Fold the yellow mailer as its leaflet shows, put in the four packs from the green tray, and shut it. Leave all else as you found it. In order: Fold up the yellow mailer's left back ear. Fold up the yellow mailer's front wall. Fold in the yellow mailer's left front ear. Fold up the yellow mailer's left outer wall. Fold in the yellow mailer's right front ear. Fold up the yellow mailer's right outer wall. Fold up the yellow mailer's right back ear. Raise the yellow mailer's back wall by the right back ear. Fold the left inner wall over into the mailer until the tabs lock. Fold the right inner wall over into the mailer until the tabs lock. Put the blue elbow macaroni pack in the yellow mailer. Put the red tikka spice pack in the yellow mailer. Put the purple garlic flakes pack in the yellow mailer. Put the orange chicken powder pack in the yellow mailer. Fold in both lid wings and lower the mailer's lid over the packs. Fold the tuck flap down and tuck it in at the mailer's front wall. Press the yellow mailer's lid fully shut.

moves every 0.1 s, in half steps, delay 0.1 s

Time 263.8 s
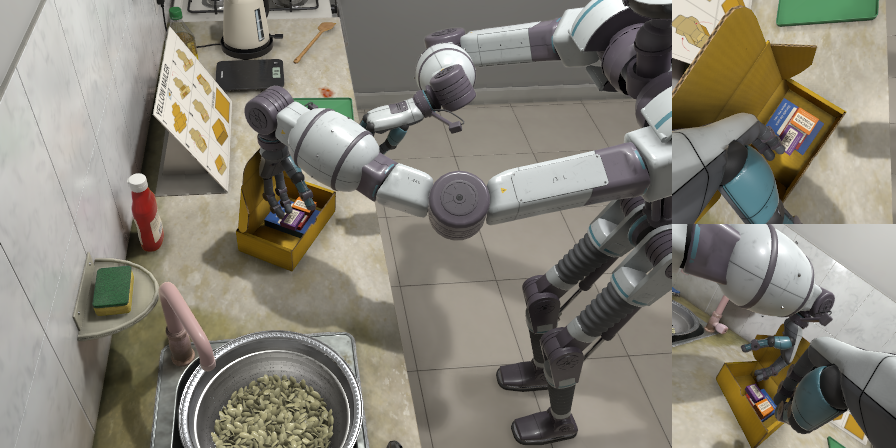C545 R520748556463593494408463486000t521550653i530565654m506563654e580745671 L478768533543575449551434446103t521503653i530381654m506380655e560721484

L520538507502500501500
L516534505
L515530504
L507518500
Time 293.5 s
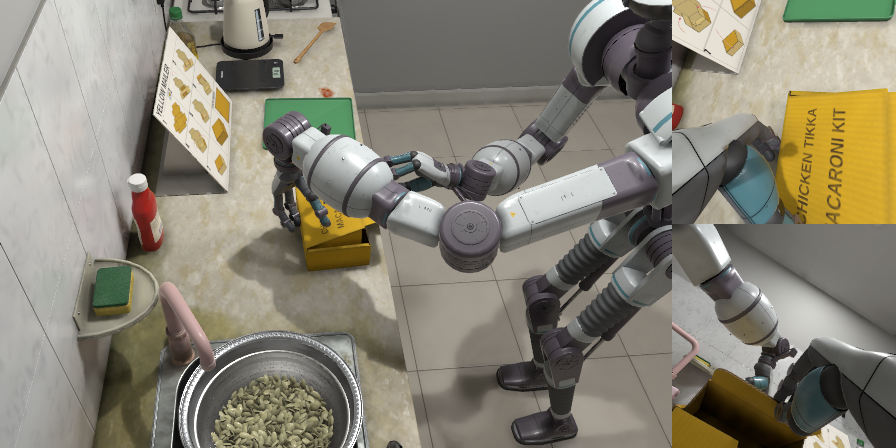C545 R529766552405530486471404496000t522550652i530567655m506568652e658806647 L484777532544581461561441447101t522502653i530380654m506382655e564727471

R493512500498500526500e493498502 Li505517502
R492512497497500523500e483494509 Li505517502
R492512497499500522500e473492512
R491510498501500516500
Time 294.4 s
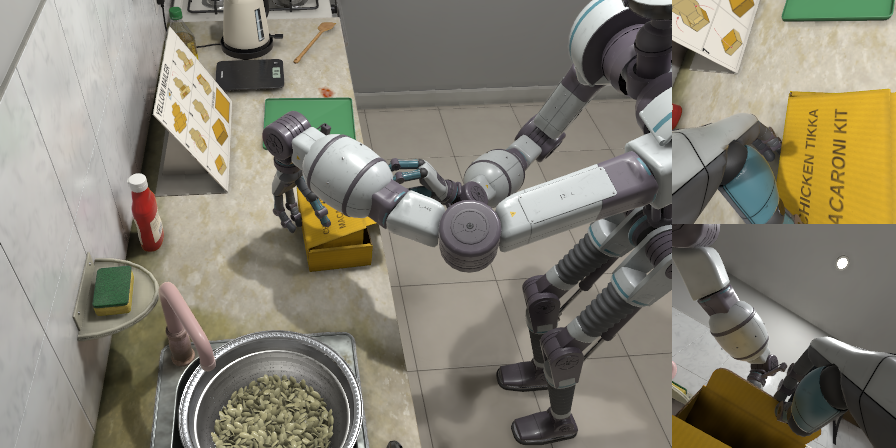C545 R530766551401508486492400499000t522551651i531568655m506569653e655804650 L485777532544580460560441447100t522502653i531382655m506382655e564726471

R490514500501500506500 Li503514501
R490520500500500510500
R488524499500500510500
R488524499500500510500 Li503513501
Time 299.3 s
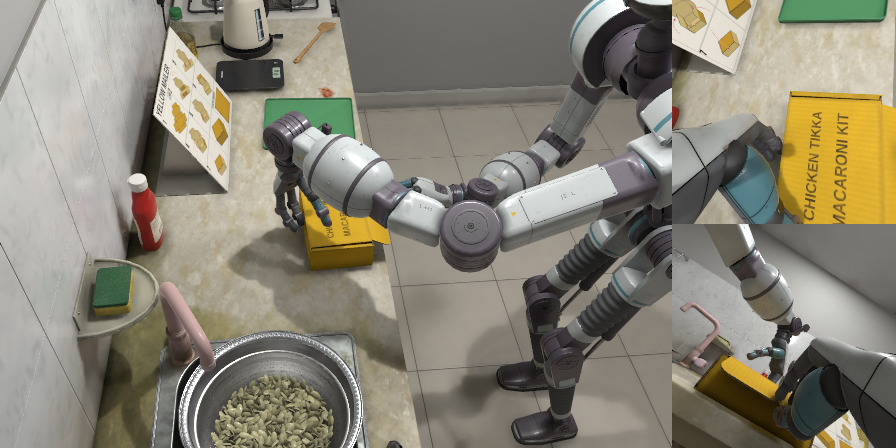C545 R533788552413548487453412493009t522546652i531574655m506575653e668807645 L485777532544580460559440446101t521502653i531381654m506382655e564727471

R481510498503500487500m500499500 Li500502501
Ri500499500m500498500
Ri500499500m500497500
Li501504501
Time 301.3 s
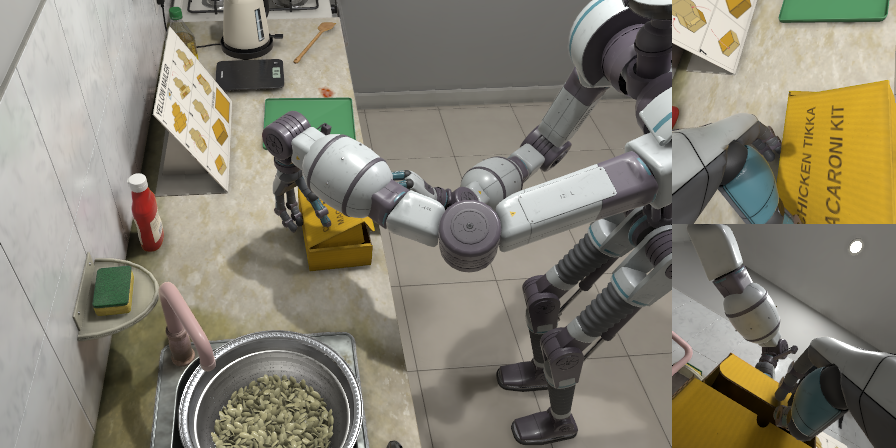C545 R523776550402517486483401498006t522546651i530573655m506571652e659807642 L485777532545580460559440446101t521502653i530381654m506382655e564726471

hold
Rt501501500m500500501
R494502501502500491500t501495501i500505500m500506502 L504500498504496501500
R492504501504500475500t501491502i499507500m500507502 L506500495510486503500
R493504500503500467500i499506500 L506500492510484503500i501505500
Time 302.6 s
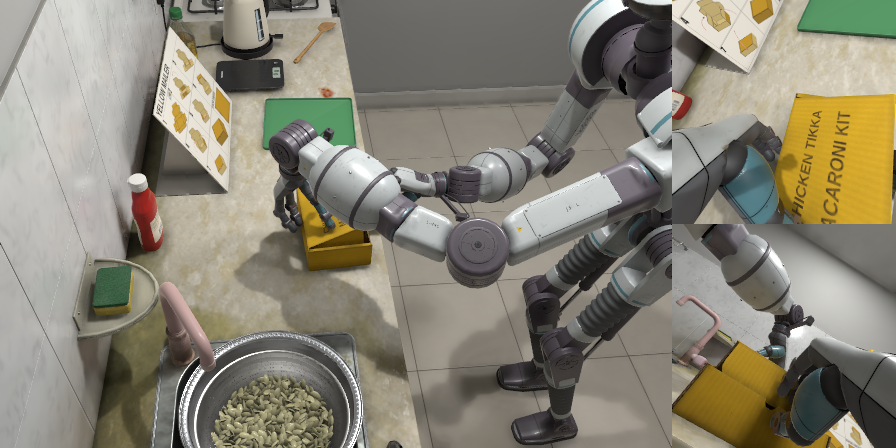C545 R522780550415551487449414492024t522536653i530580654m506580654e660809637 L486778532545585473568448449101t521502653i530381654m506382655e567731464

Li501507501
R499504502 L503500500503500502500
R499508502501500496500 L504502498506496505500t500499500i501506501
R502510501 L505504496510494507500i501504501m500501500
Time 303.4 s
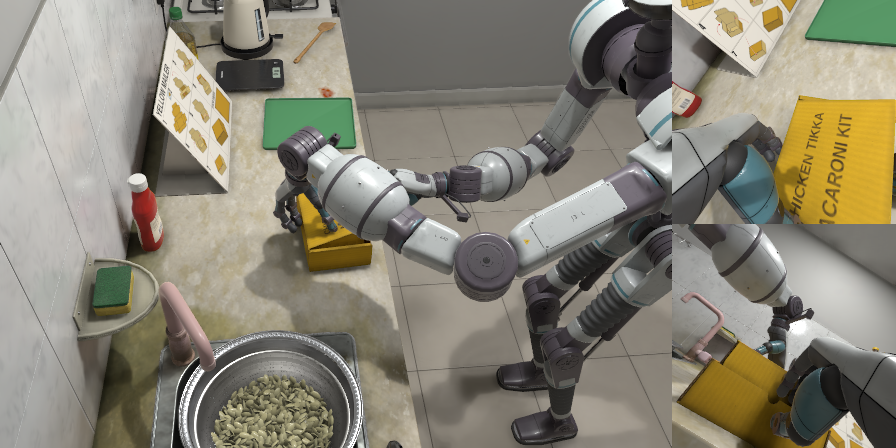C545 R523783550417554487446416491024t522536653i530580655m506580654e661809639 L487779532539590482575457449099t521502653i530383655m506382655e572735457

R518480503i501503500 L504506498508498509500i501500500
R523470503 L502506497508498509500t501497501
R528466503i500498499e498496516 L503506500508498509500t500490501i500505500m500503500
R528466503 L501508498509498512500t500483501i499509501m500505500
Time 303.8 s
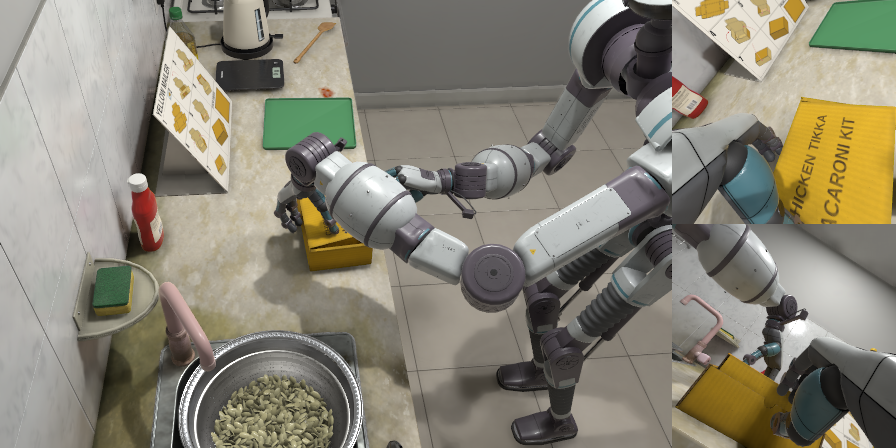C545 R527778551417554487447416492025t522536653i530582655m506580654e661808641 L487780532534593488578465449098t522501653i530383655m506383655e575739452

R522468504 L501508498509498512500t500480501i499511501m500506500
R515478504i500499500 L502506497507498510500t500485501i499508501m500503500
L502508497507500510500t500492500i500507500m500503500
L502512497507500510500t500497500i500504500
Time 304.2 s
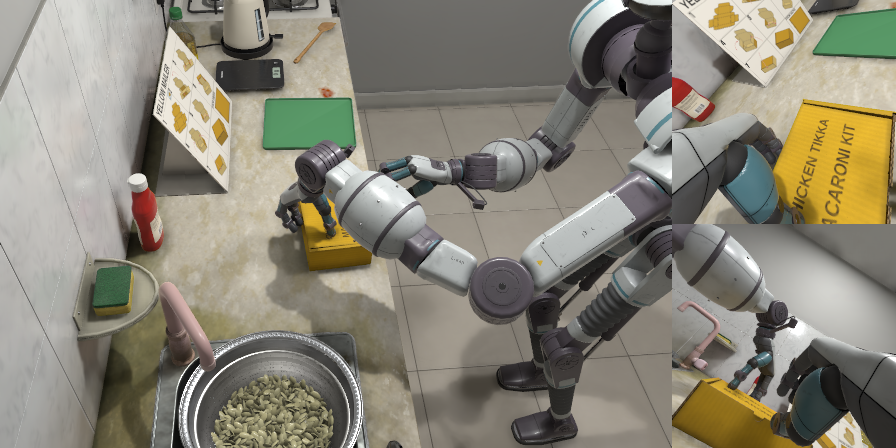C545 R531772552417554487446416492025t522536653i530581654m506580654e662808643 L487781532527596493581473448082t521490654i529388655m506388655e578742448

L502514497508498509500t500499500i500502500m500501500
L502516497t500499500
Lt501500500
Lt501500500i501500500m500499500
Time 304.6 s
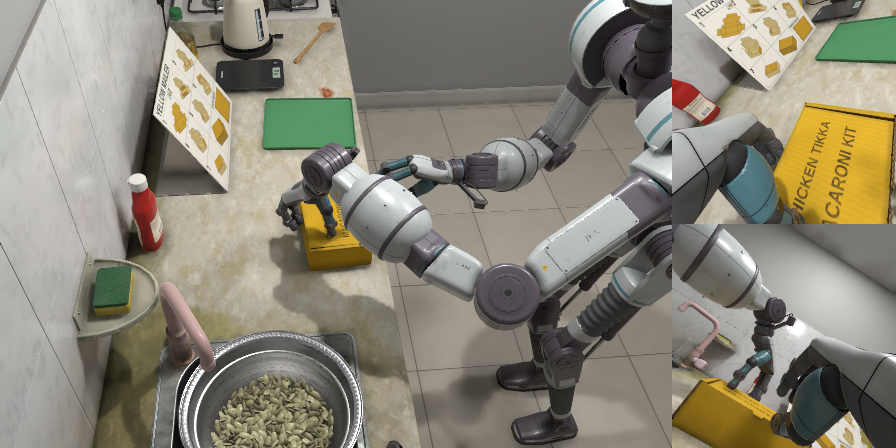C545 R532773552417554487447416492024t522536653i530580654m506580654e662808642 L487780532524597496582477448083t521493654i529390655m506390655e580743447

L501516498504500505500t501503500i501497500m500496500
L502516497t500504500
Li500498499m500499500
Lt501501500i500497499m500498500
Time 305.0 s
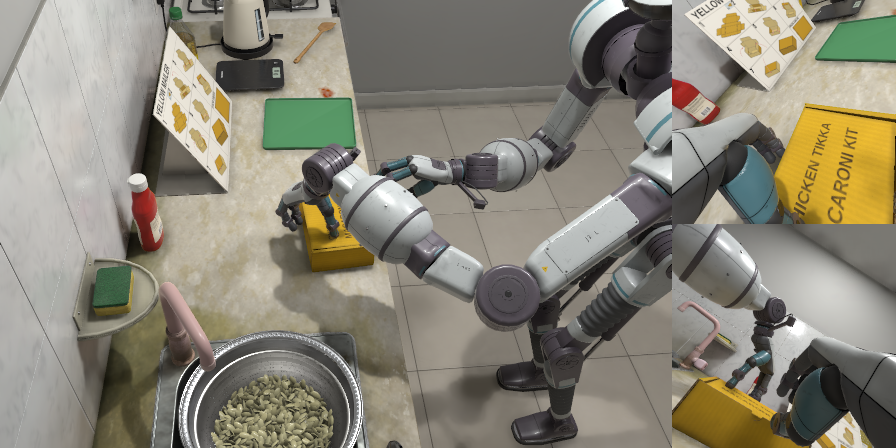C545 R531773552417554487447416492024t522536653i530580654m506580654e662808642 L488781532523597496583478448093t521500653i530388655m506386655e580743446

hold
R497498498
Lt500497500
Lt500496501
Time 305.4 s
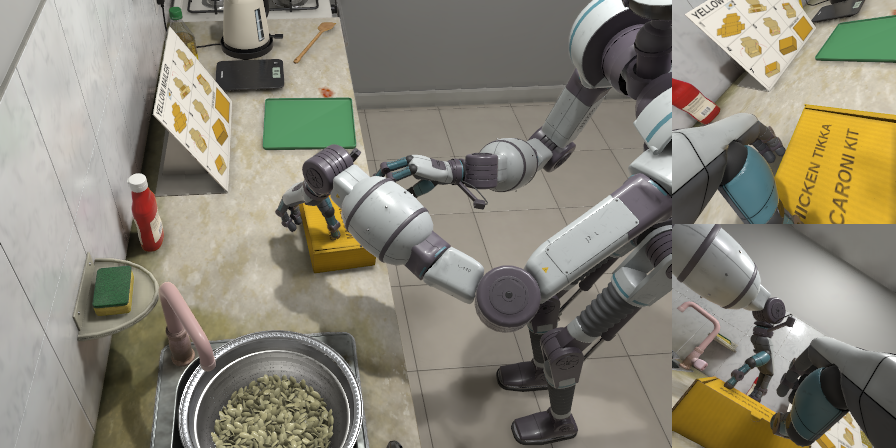C545 R531772552417554487447416492024t522536653i530580654m506580654e661808642 L488781532523597496583478448097t521502653i530385654m506385655e580744446

hold
Lt501495501
R496498505500500497500t500497500i500503500m500503500 L498506499t501497501i500497500m500497500
R489494517501500496500t500494500i500506500m500507500 L495488496t501499501i500496500m500496500e502492491
R479486534500500493500t500491500i500509500m500509500 L494464495e497480490
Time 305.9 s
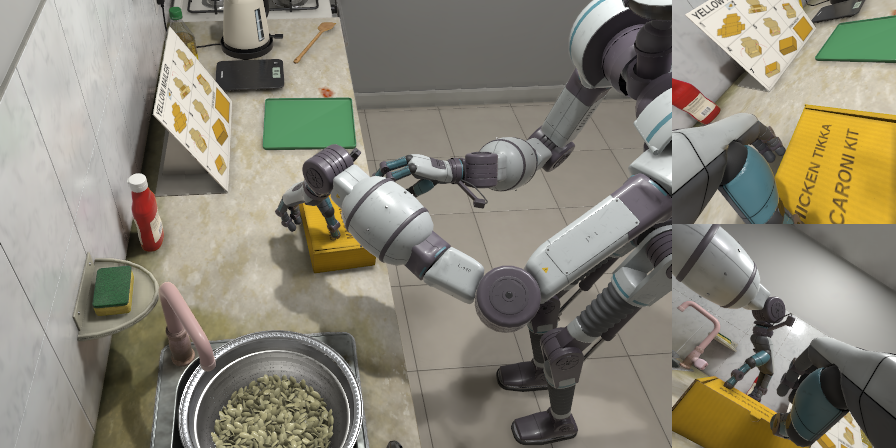C545 R530772553418556487445417491030t522533653i530583654m506583654e660807644 L487780531523597496583479448098t522501654i530382654m506382655e580743446

R467476556501498488500t500490500i500510500m500510500 L494442491t500501500e496474489
R459472570503498482500t500489500i500511500m500511500 L502434481t500500499i500504500m500503500e498472483
R455468579502498481500t500491500i500509500m500509500 L516428459t500502500i500502501m500501500e508470463
R455466579502498481500i500505500 L527426438t500495501i500505501m500502500
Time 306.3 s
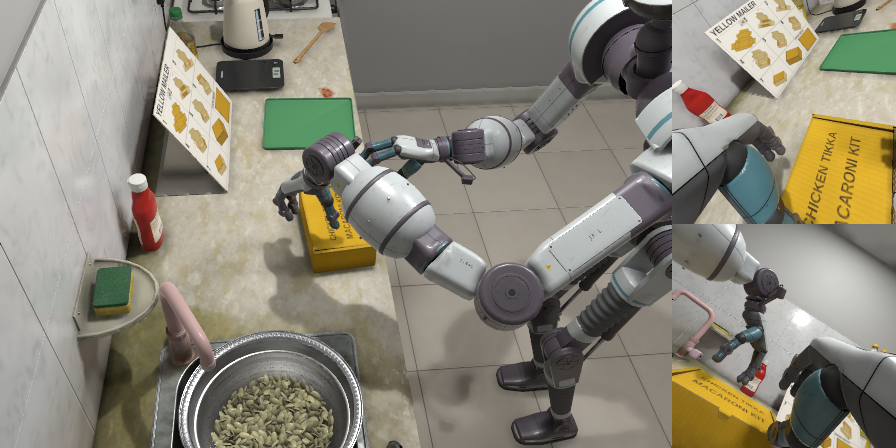C545 R522766567424564487437423489056t522520653i530596655m506597654e646798660 L488766527521598497583480448098t522501653i530384655m506383655e580737441

R457468576503498482500e435432591 L534430426t500498500i500501500m500502500
R460470568503498482500 L535434428t500497500i500502500m500501500
R469478554503498487500 L527448445t500491500i499505500m500503500
R478484536502500491500 L518464463t500483501i499511501m500506500
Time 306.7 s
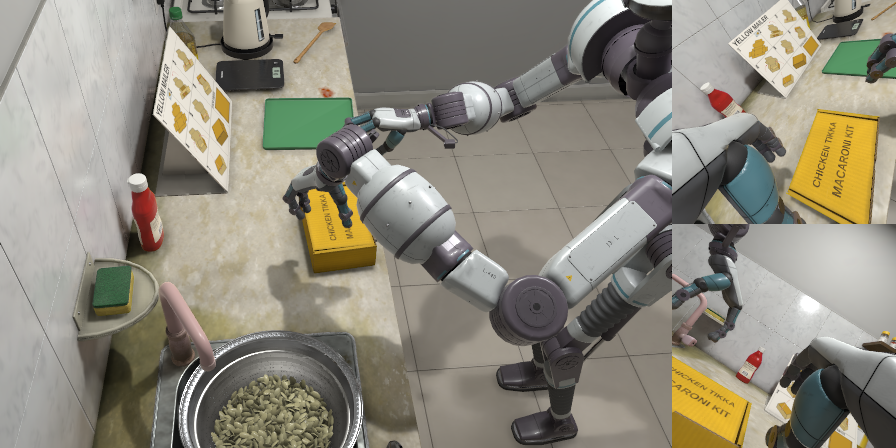C545 R513760582433573487428432486060t522518653i530598655m506599654e634785677 L495752512521598497583481448090t522496654i530387655m506385655e586732430

R489494517 L511486483t499503499i500498499m500501500
Lm500498500
hold
hold
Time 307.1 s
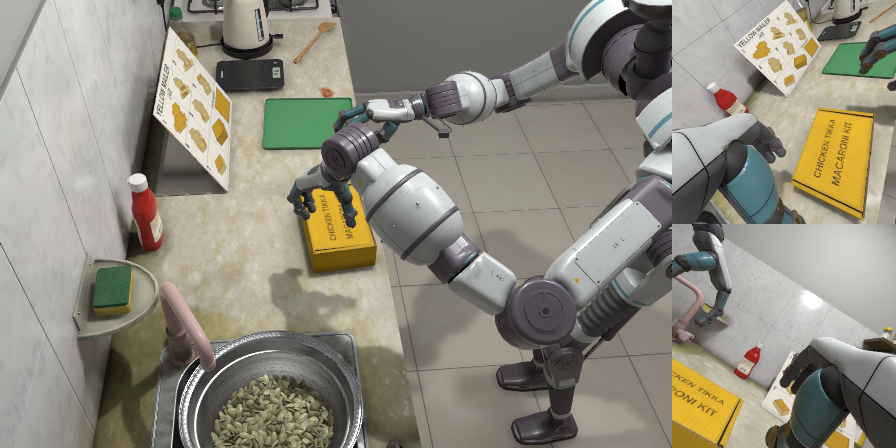C545 R512759584434574488427433486060t522518653i530598655m506599654e633783678 L497750510521598497583480448092t521498653i530386654m506385655e587731428

hold
hold
R503504500
hold
hold
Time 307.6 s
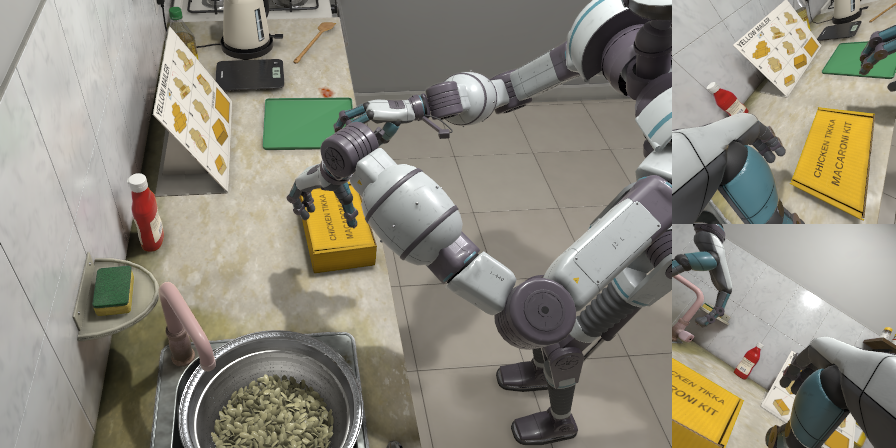C545 R513760584434574488427433486060t522518653i530598655m506599654e633783678 L497750510522598497583480448093t521499653i530385654m506385655e587731428

hold
hold
hold
hold
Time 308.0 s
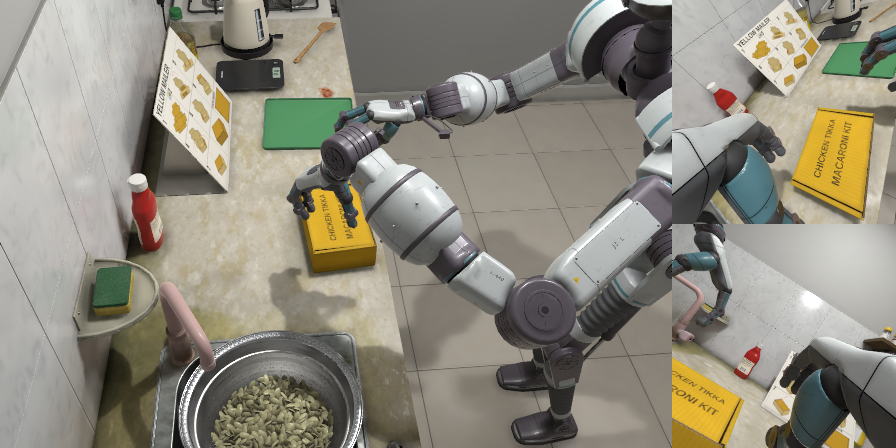C545 R512760584434574488427433486060t522518653i530598655m506599654e633783678 L497750510522598497583480448093t521499653i530385654m506385655e587731428

hold
hold
hold
hold
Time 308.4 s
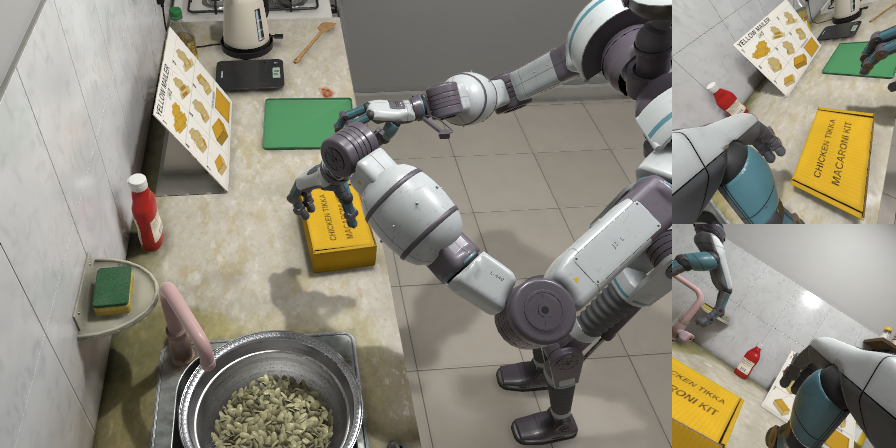C545 R512760584434574488427433486060t522518653i530598655m506599654e633783678 L497750510522598497583480448093t521499653i530385654m506385655e587731428

done
